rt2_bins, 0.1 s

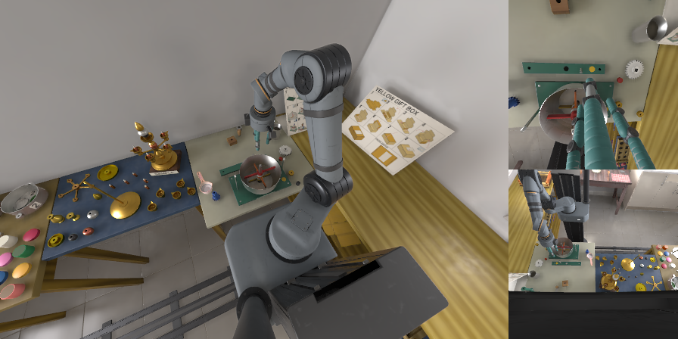R 496 -88 199, 10 -3 -99, 71 -70 9, 54. Base. Head -22 58. Camera 4 143 819, 49 -20 -85, -37 -93 0

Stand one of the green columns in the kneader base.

0 147 120 126 124 124 140 148 128 128 128 128 128
